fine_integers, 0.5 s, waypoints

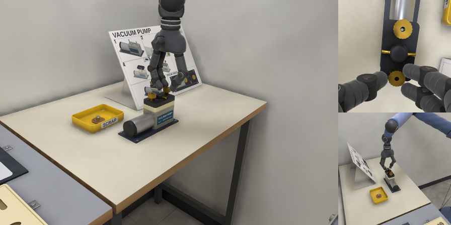R 800 -158 133, 0 0 -100, 95 32 0, 20, tips 0 -22 176, 15 21 177, -15 21 178. Base. Camera 71 351 444, 74 -53 -42, -56 -83 5
80026,-15788,13285,18296,25510,-17,1969,0,-2152,17553,1517,2078,17744,-1517,2057,17790,0,0,0

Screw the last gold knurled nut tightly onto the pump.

80218,-15998,13440,4639,31075,16,2617,0,-2489,17630,1517,2341,17823,-1517,2415,17814,-2,-5,-4
